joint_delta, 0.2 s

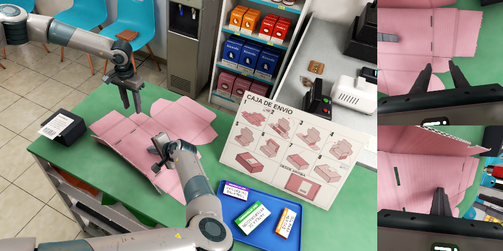R joints 66 33 -93 85 -74 36 -142, 640 -19 16, 8 71 -70, 5 69 72, 0. L joints 87 27 -105 78 -87 70 -116, 700 153 85, 1 -7 -100, -22 97 -8, 50. Torso joints 839. Base. Camera 236 -523 888, 52 41 -75, 67 -74 6

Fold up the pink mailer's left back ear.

R497492490490495507503500 L467488502427501490342500 T499 B500500500
